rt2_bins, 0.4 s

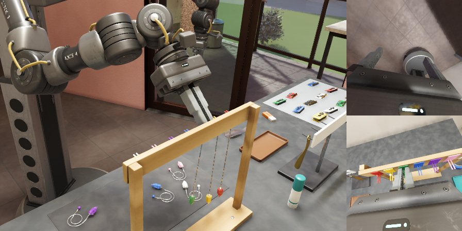R 672 -484 296, 61 -38 -70, -53 -85 0, 6. L 508 377 80, 0 0 -100, 0 -100 0, 110. Base. Camera 746 -1027 609, -21 84 -49, 96 26 4

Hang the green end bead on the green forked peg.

0 128 128 128 128 128 128 205 128 128 128 128 128 128 0 128 128 128
